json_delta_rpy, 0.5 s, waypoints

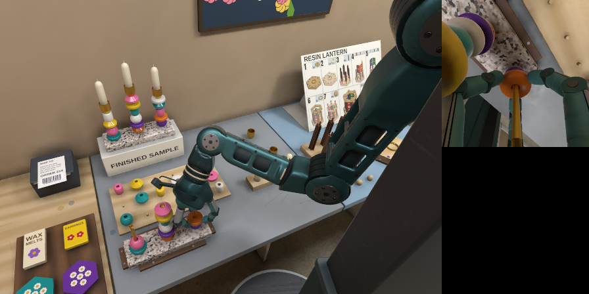R 149 335 72, 1 -1 -100, 71 -71 1, 38, tips 0 -27 151, 24 14 151, -23 13 152. Base. Camera -283 315 730, 73 -7 -68, -7 -100 3

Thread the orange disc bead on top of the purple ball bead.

{"arm": {"position": {"x": 0.0, "y": 0.0, "z": 16.0}, "grip": 0.30, "thumb": {"thumb_x": 0.0, "thumb_y": -4.1, "thumb_z": 0.2}, "index": {"index_x": 3.6, "index_y": 1.9, "index_z": 0.3}, "middle": {"middle_x": -3.6, "middle_y": 1.9, "middle_z": 0.3}}, "base": {"forward": 0.1, "left": 0.0, "turn_left": 0.1}}
